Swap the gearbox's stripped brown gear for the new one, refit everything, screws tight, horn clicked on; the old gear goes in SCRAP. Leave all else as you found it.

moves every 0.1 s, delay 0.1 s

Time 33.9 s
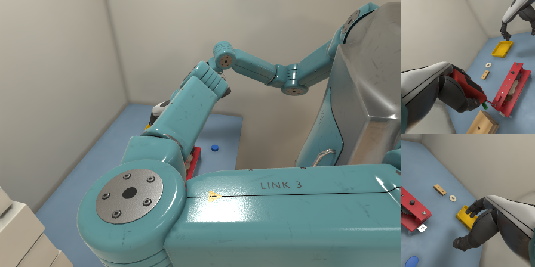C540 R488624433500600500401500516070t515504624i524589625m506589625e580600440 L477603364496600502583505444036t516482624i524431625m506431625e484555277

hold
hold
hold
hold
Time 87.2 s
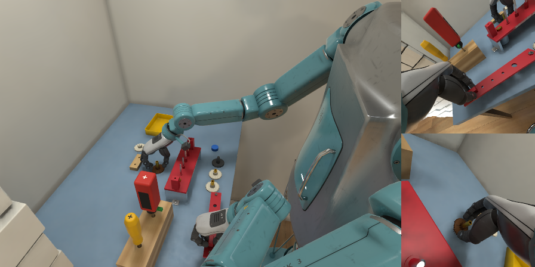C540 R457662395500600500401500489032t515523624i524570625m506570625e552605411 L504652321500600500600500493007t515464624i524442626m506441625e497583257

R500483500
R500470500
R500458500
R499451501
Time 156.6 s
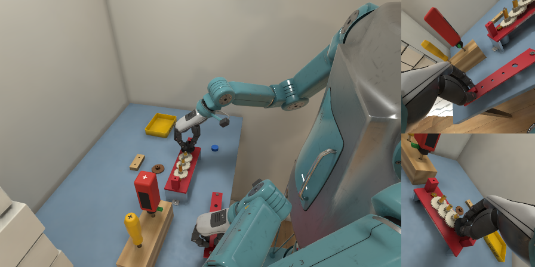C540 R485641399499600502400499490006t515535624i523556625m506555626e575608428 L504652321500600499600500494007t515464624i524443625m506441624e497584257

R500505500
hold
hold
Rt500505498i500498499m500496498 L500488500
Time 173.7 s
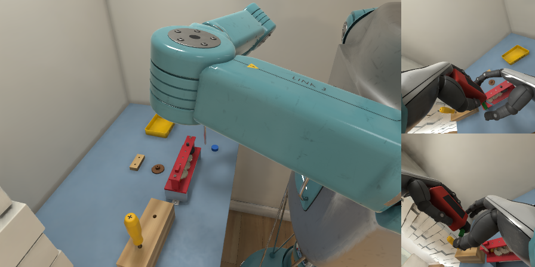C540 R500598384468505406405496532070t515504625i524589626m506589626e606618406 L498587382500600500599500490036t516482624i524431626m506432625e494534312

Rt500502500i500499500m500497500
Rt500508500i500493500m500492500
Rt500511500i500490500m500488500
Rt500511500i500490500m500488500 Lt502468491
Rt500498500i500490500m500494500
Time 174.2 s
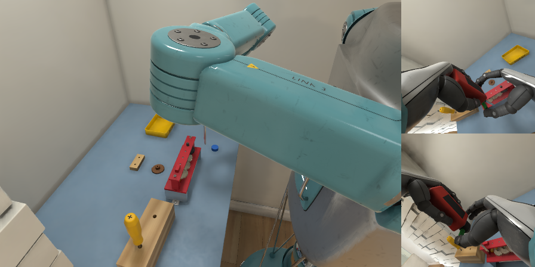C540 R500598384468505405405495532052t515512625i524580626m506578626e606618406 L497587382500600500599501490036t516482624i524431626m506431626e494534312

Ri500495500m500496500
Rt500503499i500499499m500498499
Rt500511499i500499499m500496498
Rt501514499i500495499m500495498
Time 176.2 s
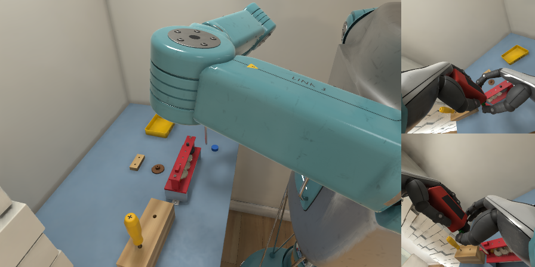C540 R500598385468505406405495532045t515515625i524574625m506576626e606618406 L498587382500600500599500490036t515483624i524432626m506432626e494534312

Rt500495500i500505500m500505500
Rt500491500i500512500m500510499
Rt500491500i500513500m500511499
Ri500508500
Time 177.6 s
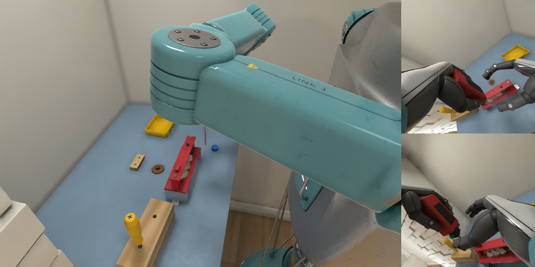C540 R502599399468505406405495532071t515504625i524589625m507589625e607616413 L498587382500600500599500490036t515482624i524432626m506432626e494534312

R504507525511499496500 L497501509500507500500
R503506513515499495500 L494503515500512500500
R503504508517499495500 L492504519501515501500
R503505506518499495500 L492504521502517501500
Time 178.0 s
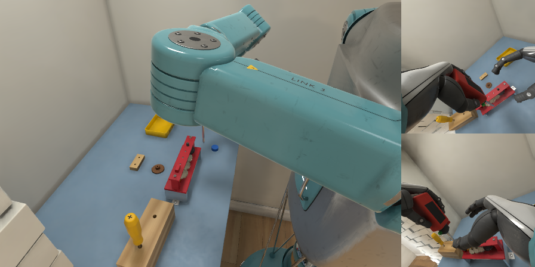C540 R504603407470526408405495530071t515504625i524589625m507589625e608612423 L495589388499600501597501474036t515482624i524432626m506432626e494536313

R503506505518499495500 L492504522502517501500
R503507505518500495500 L492505522501517501500e499516501
R503508506518500494500 L492505522501518501500
R503508507517499494500 L492505522502518501500
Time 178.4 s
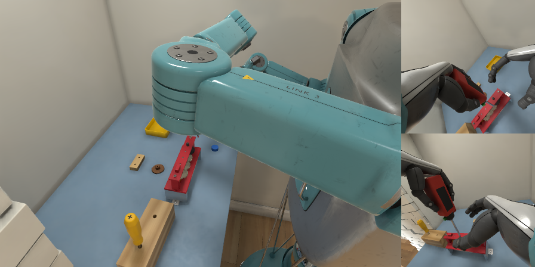C540 R505607409473552419404495528071t515504625i524589625m507589625e609607431 L492591397499600502587502450036t515482624i524432626m506432626e494541313

R503508507517499495500 L492504521502517501500
R503509506518499495500e498492511 L493504519502517501500
R503509505518499494500 L494503516502516501500
R503508505518499494500 L495506513501513501500
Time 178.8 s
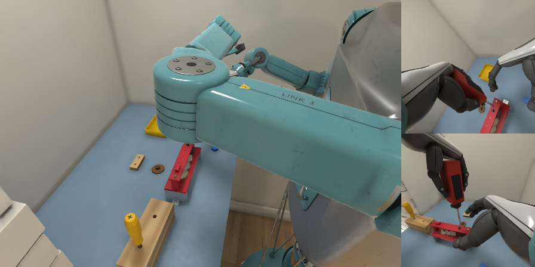C540 R506611413479573435403496525071t515504625i524589625m507589625e608603436 L488593406498600505572505431036t515482624i524432626m506432626e494543314

R503508505518499495500 L496509512501508500500
R503508505518499495500 L497513508
R503508504517499495500 L499516504500501500500
R502508503517499494500 L500511501
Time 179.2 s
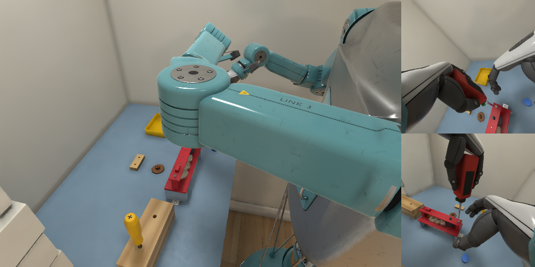C540 R508616416486588456403496523071t515504625i524589625m507589625e606600441 L487599409498600505567505426036t515482624i524432626m506432626e495548316

R502508503518499494500 L500504500
R502509503518499495500
R502509502518499495500 Lt503467491i497520493
R501509502518499494500
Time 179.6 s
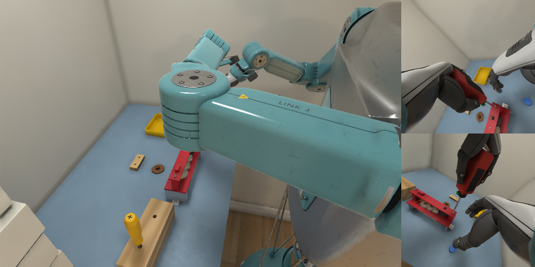C540 R509620418494598480402498521071t515504625i524589625m507589625e601599443 L487600409498600505566505425036t515482624i524432626m506432626e495548316

R501511502518500494500
R502522504513500496500
R504535508507499498500
R505546508
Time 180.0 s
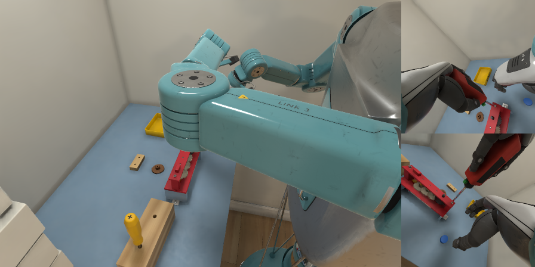C540 R510629421500600499402500521071t515504625i524589625m507589625e599600442 L487600409498600505567505425036t515482624i524432626m506432626e495548316

R503550505
R501544501
R501533500
R501518500
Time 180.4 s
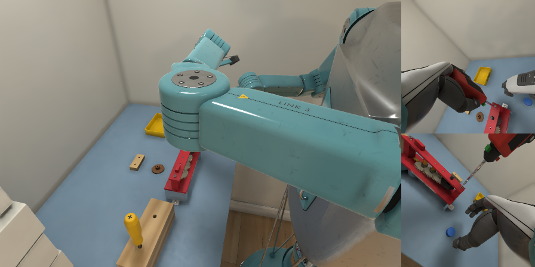C540 R511647422500600500402500520071t515504625i524589625m507589625e605603438 L487600409498600505567505425036t515482624i524432626m506432626e495548316

R500506500
R500501499
hold
hold
hold
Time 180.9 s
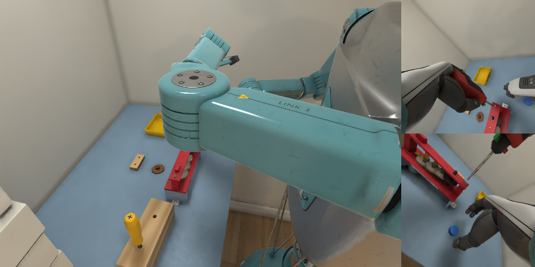C540 R511649422500600500402500520071t515504625i524589625m507589625e605603437 L487600409498600505567505425036t515482624i524432626m506432626e495548316

hold
L500499501
L500500501
L500502501
L500504501
L500505500
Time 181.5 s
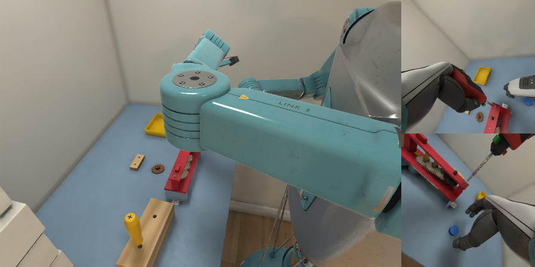C540 R511649422500600500402500520071t515504625i524589625m507589625e605603437 L487601410498600505567505426036t515482624i524432626m506432626e496549316

L500505500
L500504500
L500504500
hold
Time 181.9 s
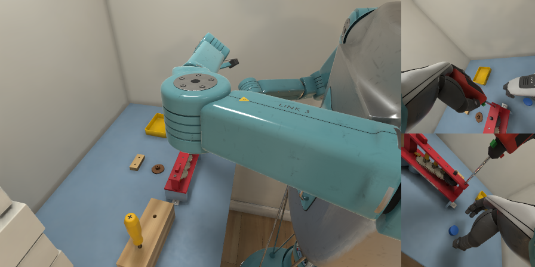C540 R511649422500600500402500520071t515504625i524589625m507589625e605603437 L487603410498600505567505425036t515483624i524432625m506432626e496550316

L500505500
hold
hold
L500505500
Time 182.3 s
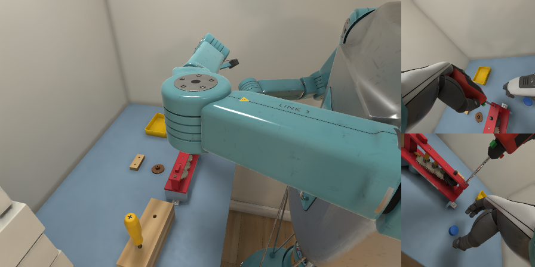C540 R511649422500600500402500520071t515504625i524589625m507589625e605603437 L487603410498600505567505425036t515483624i524432625m506432626e496550316

hold
hold
hold
L500506500
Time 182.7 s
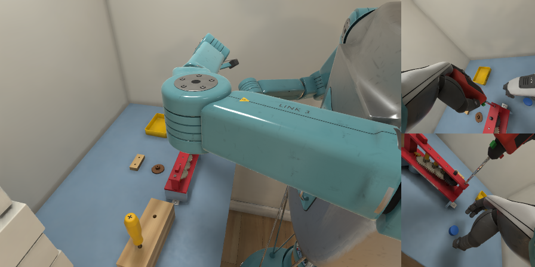C540 R511649422500600500402500520071t515504625i524589625m507589625e605603437 L487603410498600505567505426036t515483624i524432625m506432626e496550316

hold
L500505500
hold
hold
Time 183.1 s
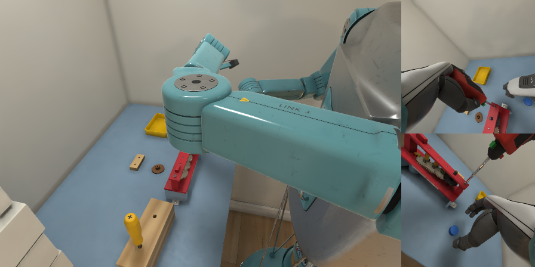C540 R511649422500600500402500520071t515504625i524589625m507589625e605603437 L487603410498600505566505425036t515483624i524432625m506432626e496550316

hold
L500506499
hold
hold
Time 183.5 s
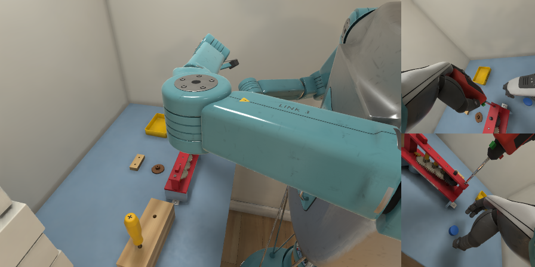C540 R511649422500600500402500520071t515504625i524589625m507589625e605603437 L487603410498600505566505425036t515483624i524432625m506432626e496550316

L500505500
hold
L500506500
hold
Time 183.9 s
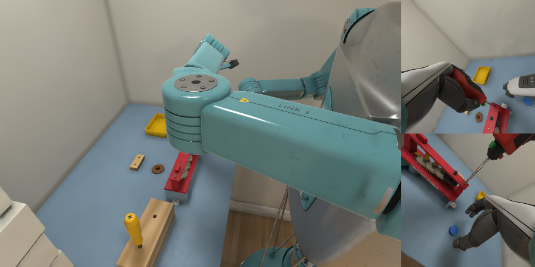C540 R511649422500600500402500520071t515504625i524589625m507589625e605603437 L487603410498600505567505426036t515483624i524432625m506432626e496550316

hold
hold
hold
hold
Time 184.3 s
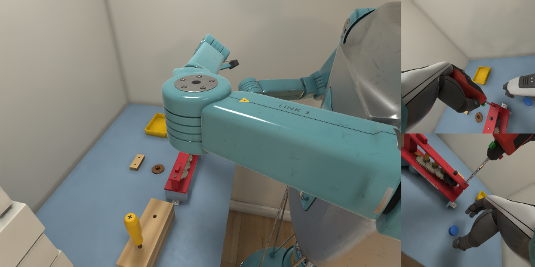C540 R511649422500600500402500520071t515504625i524589625m507589625e605603437 L487603410498600505566505425036t515483624i524432625m506432626e496550316

hold
hold
hold
hold
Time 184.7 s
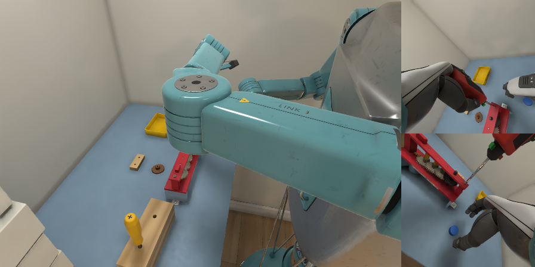C540 R511649422500600500402500520071t515504625i524589625m507589625e605603437 L487603410498600505566505425036t515483624i524432625m506432626e496550316

hold
L500506500
hold
hold
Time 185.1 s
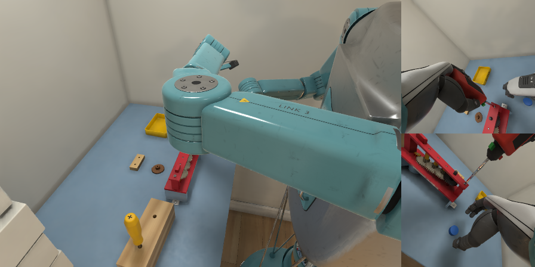C540 R511649422500600500402500520071t515504625i524589625m507589625e605603437 L487604410498600505566505425036t515483624i524432625m506432626e496550317

hold
hold
L500505500
hold
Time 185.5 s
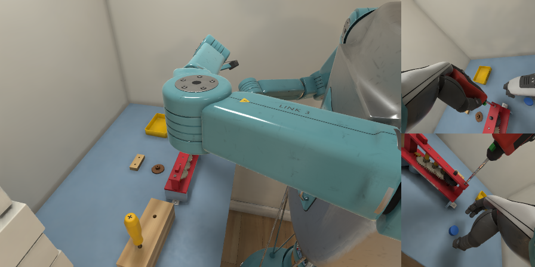C540 R511649422500600500402500520071t515504625i524589625m507589625e605603437 L487604410497600505567505426035t521483624i523431626m505434625e496550317

Lt495467491i498521493
Lt492467491
L502504501
L502501501501501498500t491467491
L502498501501499499500e500508499
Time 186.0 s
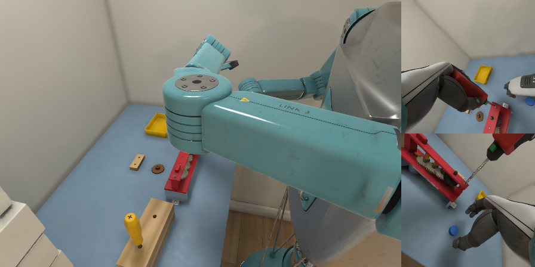C540 R511649422500600500402500520071t515504625i524589625m507589625e605603437 L486604410497600504568505427035t522483624i522431625m505435625e496550317

L502497501501494499500t490467491e502510501
L502496501501489499500
L501495501501487499500
L501495500500487500500
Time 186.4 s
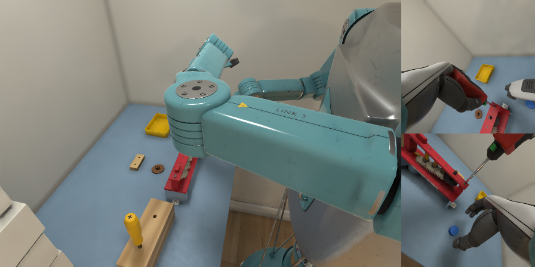C540 R511649422500600500402500520071t515504625i524589625m507589625e605603438 L487603410497600505577505437036t517483624i522431626m505433625e498553319

L500495500500487500500
L500495499499487500500
L500499499499487500500
L501496500500488500500t504468492i498519494m500520491
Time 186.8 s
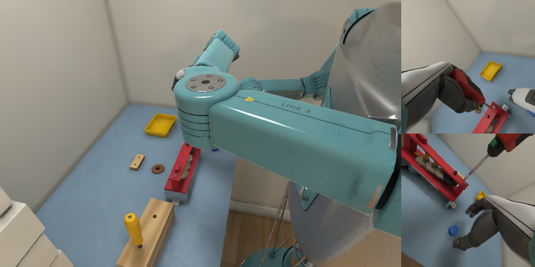C540 R511649422500600500402500520071t515504625i524589625m507589625e605603438 L487602410497600504588505453036t509482624i523433625m506431626e501553323

L500488500500491500500
L499481497
L497481487499501500500t505468492
L493485474500507500500
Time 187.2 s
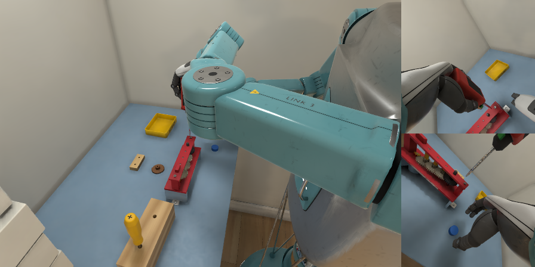C540 R511649422500600500402500520071t515504625i524589625m507589625e605603438 L487597409496600504592505462036t510483624i523433626m508432626e501550323

L489492459500512500500t506467492e468496453
L487498448500515500500e466498439
L486500444500516500500e470499432
L487500444500517500500e477501430
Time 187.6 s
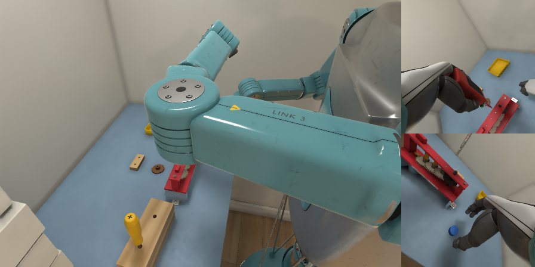C540 R511649422500600500402500520071t515504625i524589625m507589625e605603437 L482594391496600505584506446036t512483624i523433626m508432626e488549299

L487500445500517500500e485502431
L488501450500515499500t505467491i498519493e492501436
L491503462500512499500
L494507476499508499500
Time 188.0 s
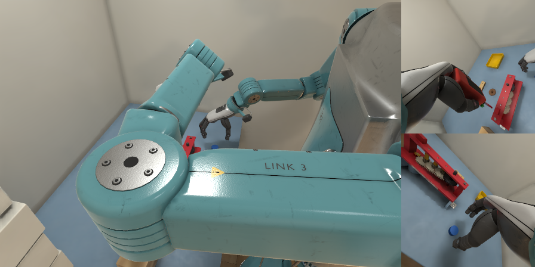C540 R511649422500600500402500520071t515504625i524589625m507589625e605603438 L477595369497600507570507429036t512483624i524433626m508432626e484550274

L497514488
L499516495t506467491
L500510498500500500500
hold
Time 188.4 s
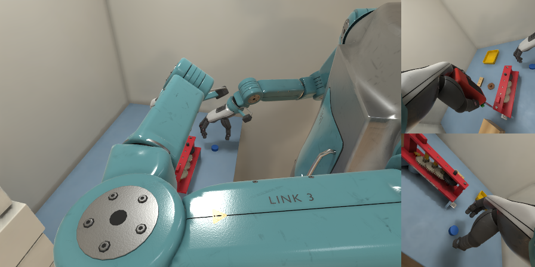C540 R511649422500600500402500520071t515504625i524589625m507589625e605603438 L476600364498600506566506425036t514483624i524432626m508432626e484553270

hold
hold
hold
L501499501501500499500
L502499502501500498500
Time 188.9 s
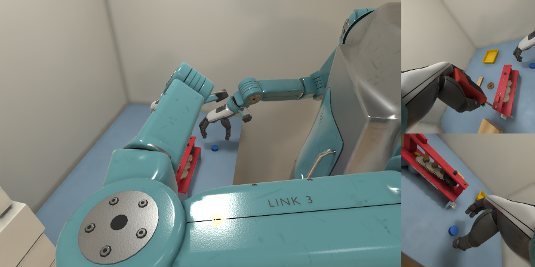C540 R511649422500600500402500520071t515504625i524589625m507589625e605603438 L476600364498600506566506426036t515483624i524432626m508432626e484553270

L501499501501500498500
L501499500
hold
hold
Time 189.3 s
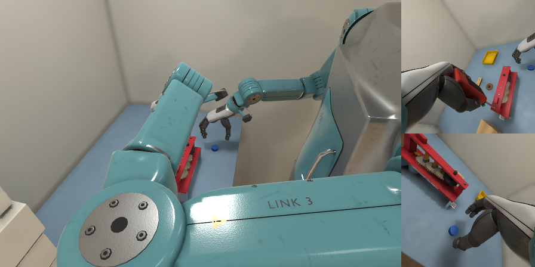C540 R511649422500600500402500520071t515504625i524589625m507589625e605603438 L477600365501600508566506426036t515483624i524432626m508432626e484554269

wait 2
L500500499
L500501499
L500503500
L500504500
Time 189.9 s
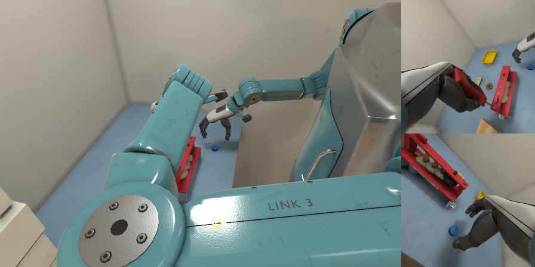C540 R511649422500600500402500520071t515504625i524589625m507589625e605603438 L477601364500600508567505426036t515483624i524432626m508432626e485554269

L500505500
L500505500
L500505500
hold
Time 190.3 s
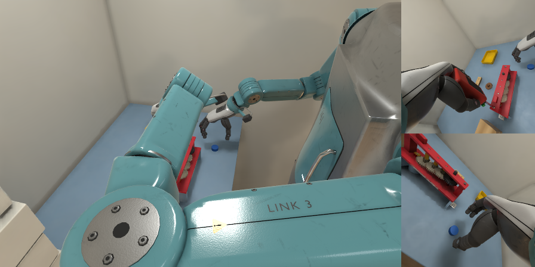C540 R511649422500600500402500520071t515504625i524589625m507589625e605603438 L477602365500600508567506426036t515483624i524432626m508432625e485555269

L500505500
hold
L500506500t505467491m498519491
hold
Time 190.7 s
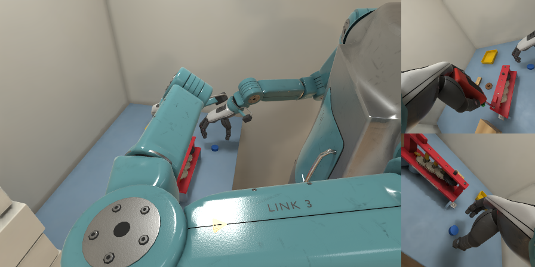C540 R511649422500600500402500520071t515504625i524589625m507589625e605603437 L477603365500600508567506426036t515483624i524432626m508432625e485555269

hold
hold
hold
hold
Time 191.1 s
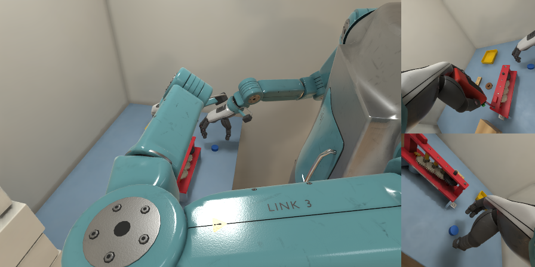C540 R511649422500600500402500520071t515504625i524589625m507589625e605603437 L477603365500600508567506426036t516483624i524432626m508433625e485555270

hold
hold
hold
hold
